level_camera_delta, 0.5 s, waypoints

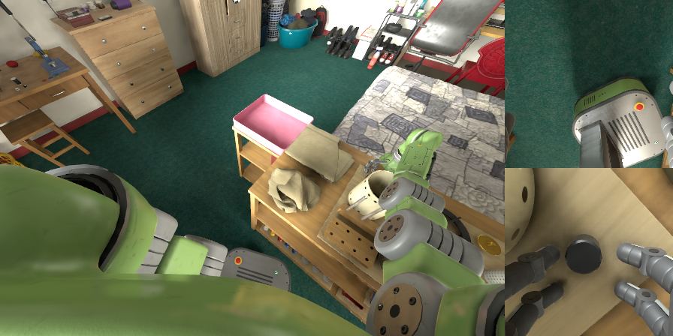R 572 696 388, -9 100 -1, -8 0 100, 45, tips 18 -31 146, 18 31 146, -18 30 147, -18 -31 147. L -496 732 117, 0 100 0, 70 0 71, 126, tips 18 74 147, 18 -74 147, -18 -74 147, -18 74 147. Base. Camera 722, 0 85 53, 100 0 0

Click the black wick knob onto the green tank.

R499502500500500500481t500510501i500491501m500491500r500506500 L500500500 B500500500
